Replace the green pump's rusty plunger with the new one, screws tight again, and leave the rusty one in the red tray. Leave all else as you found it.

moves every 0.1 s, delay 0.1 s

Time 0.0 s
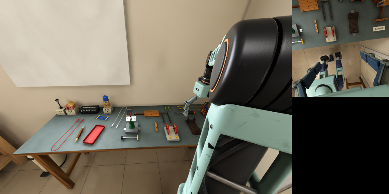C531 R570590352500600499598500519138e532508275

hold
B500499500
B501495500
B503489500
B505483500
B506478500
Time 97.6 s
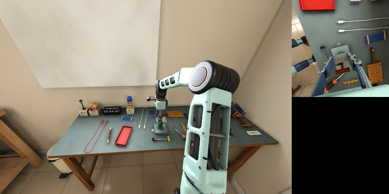C531 R523635390500600500492500600053e545527313

R500500500500500500490
R500500500500500500490
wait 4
R500499500
R500496500
R500494500
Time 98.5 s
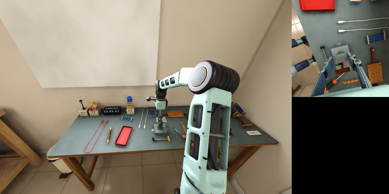C531 R523634390500600500492500600053e545526313

R500494500
R500494500
R500495500
R500497500500500499500
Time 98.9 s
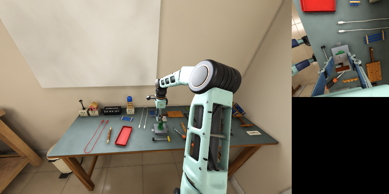C531 R523632390500600500492500600053e545526312

hold
hold
R500500510
R499500521
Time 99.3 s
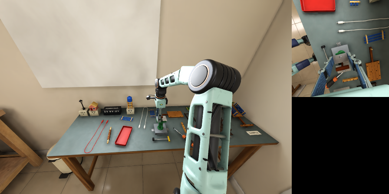C531 R523631390500600500492500600053e544526312

R496501525
R492500523
R479500514
R465500505e488505508
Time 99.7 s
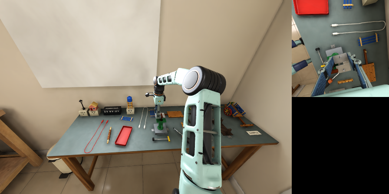C531 R520631400500600499493501600053e543532320

R455501497
R453504490
R460514476500500501500
R469524462
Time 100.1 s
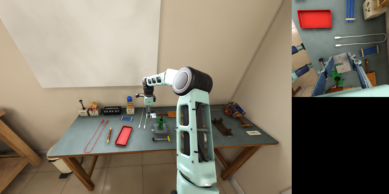C531 R501633397501600500492500600053e536533322

R476532456
R479537459
R483538467
R488535477
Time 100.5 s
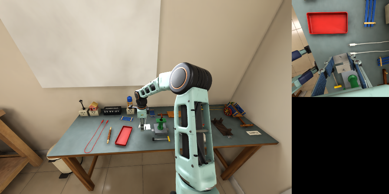C531 R491648379500600500492500600053e532529318

R493530487
R497524494
R499516498
R500509500
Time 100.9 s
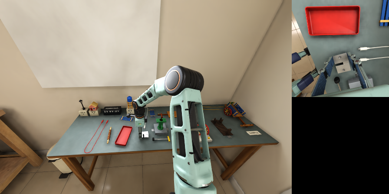C531 R488660374500600500492500600053e529531321

R501507500
R501506500500501500517
R500503500
hold
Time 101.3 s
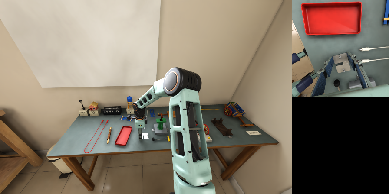C531 R489663374500600500493500600059e528533323

hold
hold
hold
hold
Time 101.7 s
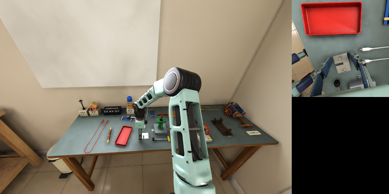C531 R489663374500600500493500600070e528533323

R500487501
R502474502500499497462
R510465505501500488500
R518464509501500478500
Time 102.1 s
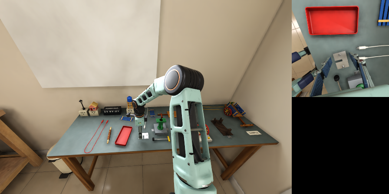C531 R489656375504600500493500600066e528531321

R523465513501500471500
R526468515502500468500
R526471515502500466500e465517510
R527472515502500465500
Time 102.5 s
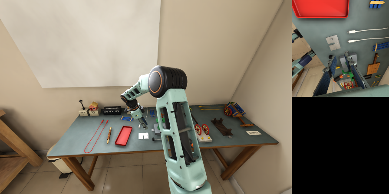C531 R500640380545589503493500600032e515530319

R527476516502500466500
R525479515502500467500
R522484512502500472500
R516488509502500479500
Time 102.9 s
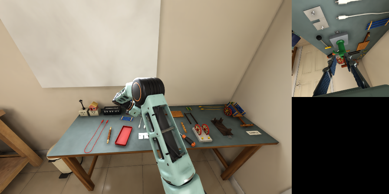C531 R511630387581558505493501600032e501540324

R509493505501500488500
hold
hold
hold
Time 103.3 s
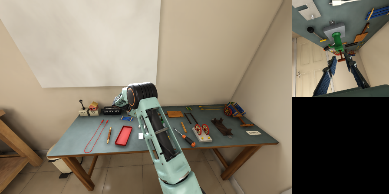C531 R514627389589546506493500600032e496546327

R509505501
R518509502
R523510503
R522510502500499500500
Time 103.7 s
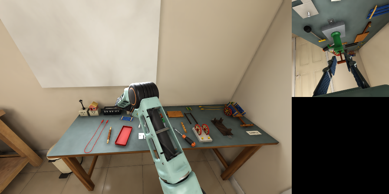C531 R519630390589546506493500600032e497546327

R518508502
R513506501
R506503500
hold
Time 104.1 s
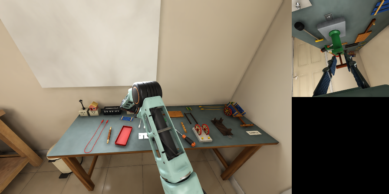C531 R526633390589545507492500600032e500545328

hold
R500500500500500500468
hold
hold
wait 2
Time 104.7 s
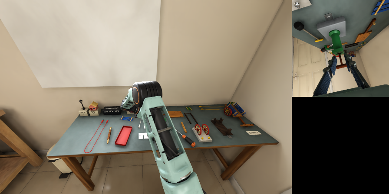C531 R526633390589545507492500600026e500545328

hold
hold
hold
hold
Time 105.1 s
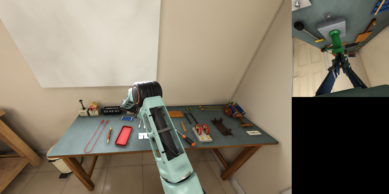C531 R526633390589546507492500600006e500545328

hold
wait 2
R500488500
R499474500
R499464500
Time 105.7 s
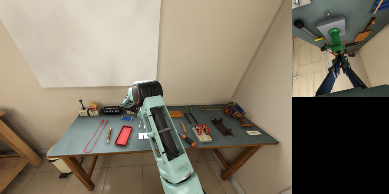C531 R526629390589545507492500600005e500544327

R500461500
R501465500
R500470499
R497474499500502501500
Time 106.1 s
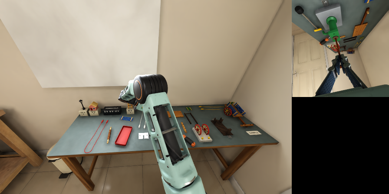C531 R526614390589546507492500600005e503537322

R491478497501506504500e505496498
R480489493501514512500
R470501489502522519500
R463511487504526523500
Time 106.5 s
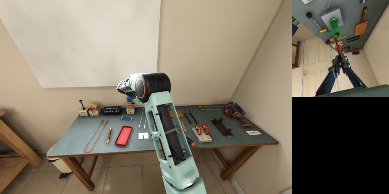C531 R519607388582557494508499600005e505535321

R460516485507528524500
R459518485510529524500
R459518486512528523500
R459518486514528522500
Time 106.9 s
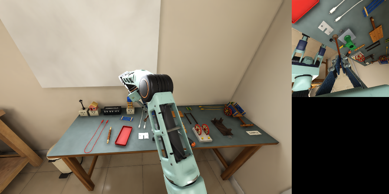C531 R502613381550583475548497588005e508537323

R459518487516528521500
R458519487518528519500
R459520487520528517500
R459521487522529515500
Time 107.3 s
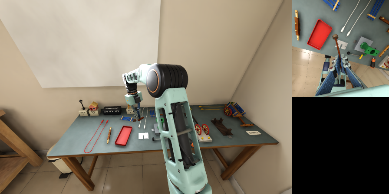C531 R484622375515598485580497560005e514527314

R460522487523528513500
R462523488523527509500
R464523489522526506500
R467523489521524504500
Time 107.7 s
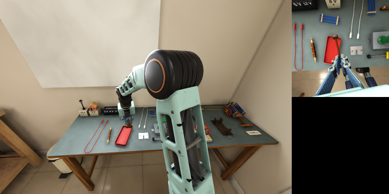C531 R468632370499598517598497521005e513517298

R470522489519521502500
R473520490517518501500
R477517492514515500500
R483512494511511500500
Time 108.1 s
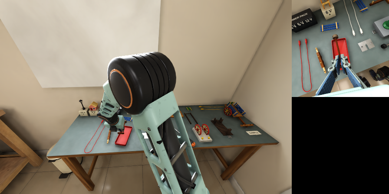C531 R455641366506590543600498491005e498518289

R492505497506506500500
hold
R501500501
R500501500500500501500
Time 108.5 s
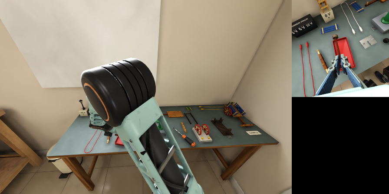C531 R452643365509586549599499483005e489520286

hold
hold
R505509501
R508518502
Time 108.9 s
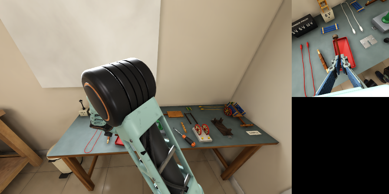C531 R452643365508586550599500483005e490520286

R508526501
R506528500
R504527500
R501523500
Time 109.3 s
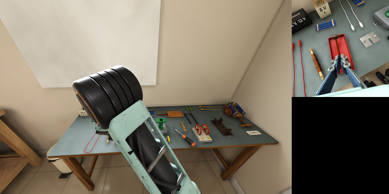C531 R456655365509587549598500483005e484524288

R499516500
R500510500500500500516
R500505500
hold
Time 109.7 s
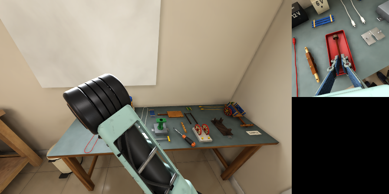C531 R456661365509587549598500483014e478528289

hold
hold
hold
R500488500
R501474500499499500538
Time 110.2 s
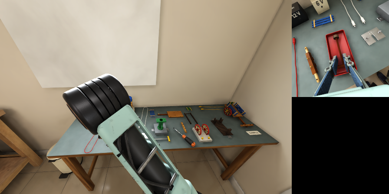C531 R456661365509587549598500483022e478529289

R507464500495496500500
R515464500491492500500
R522472501486488500500
R526482501483486500500
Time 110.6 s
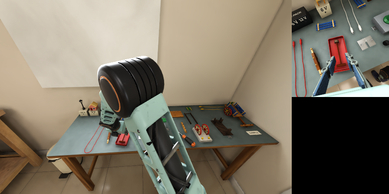C531 R460646365505591542600499491046e493520290

R528486502482484500500
R535487501479480498500
R541487500477477496500
R549487500478472495500
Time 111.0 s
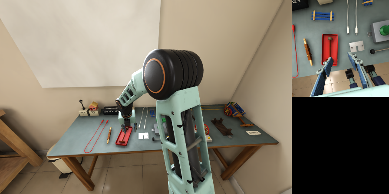C531 R474640366500599514598497519060e512517297

R557487500481467494500
R563486501489465496500
R565486502497463500500
R560487501504466505500
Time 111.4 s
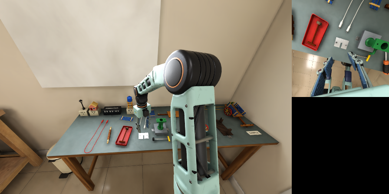C531 R499633366505600493577500564060e524518303

R553490502509469511500
R547493502510473515500
R543496502510476518500
R539498502509477520500
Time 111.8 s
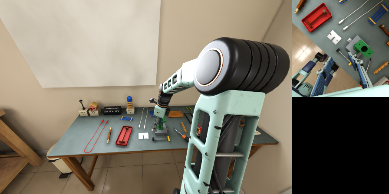C531 R521629367486599505542502591060e536513291

R537500502508478523500e548511505
R536503502507479526500
R533515501505481525500
R527530500503484522500
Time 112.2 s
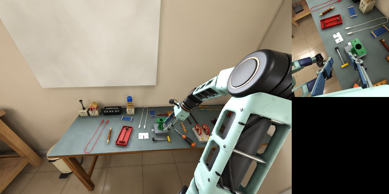C531 R537630368449586505511501599060e556518292

R519535500501488517500
R512530500500493511500
R505517499500497504500
R502507499
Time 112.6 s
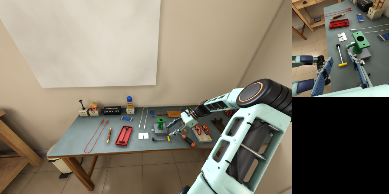C531 R544643368431572496495500600060e579536303

hold
R500500500
R500500500500500500500
R500507500500499500500
R500516500
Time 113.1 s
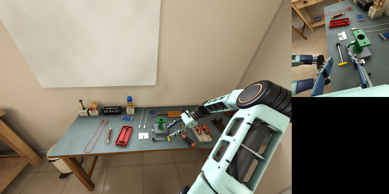C531 R544644368431572496494500600060e580538304

R500525499500499500500
R500530498
R500528499
R500522500
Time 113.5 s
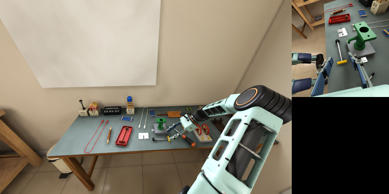C531 R544654367431572495493500600060e583544307

R500515500
R500510500
R500506500
hold
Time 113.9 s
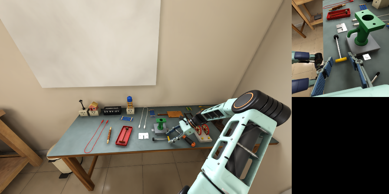C531 R544661367431572495493500600060e585548310

hold
R500499500500499500460
R500499500500499500460
R500500500500500500460
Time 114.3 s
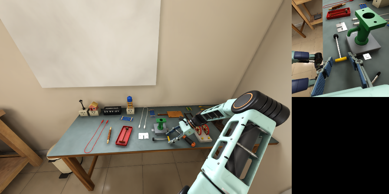C531 R544662367431572495493500600057e586548310

R500500500500500500460
R500500500500500500490
R500500500500500500490
R500500500500500500490
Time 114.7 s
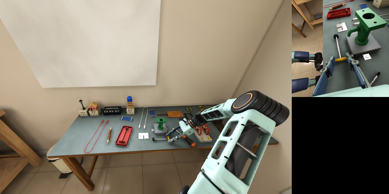C531 R544662367431572495492500600043e585548310

hold
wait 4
R500488500
R500475500500500498500
R500463500501500493500
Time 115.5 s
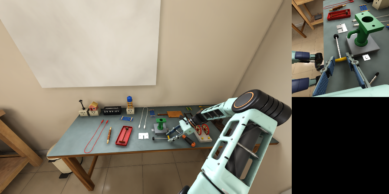C531 R544658367431572495492500600042e585547309

R499456500501500488500
R499450500501500480500
R499449501501500474500
R498451502501500471500
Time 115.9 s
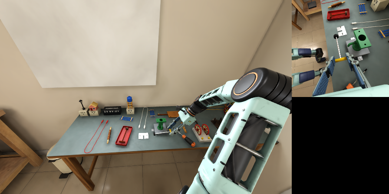C531 R544638368451587497493499600042e570529301

R497456504501500470500
R493459509501500470500
R490461512501500470500
R488463515501500470500
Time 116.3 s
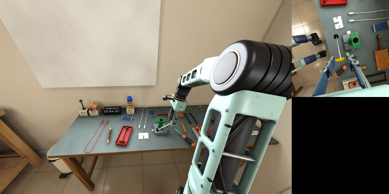C531 R542619370495600500493500600042e545514291

R487465516501500470500
R485467519502500470500
R483469521502500470500
R481474522502500470500
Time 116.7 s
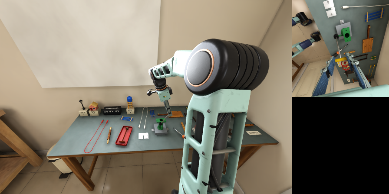C531 R536603378540592503492500600042e533514293

R480481524502500471500
R479495524502500476500
R480510522501500483500
R489518514500500491500
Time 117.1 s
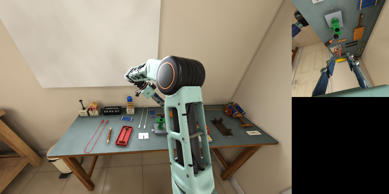C531 R527597388572569506492499600042e521522309

R497519505500500497500
R500511500
hold
hold
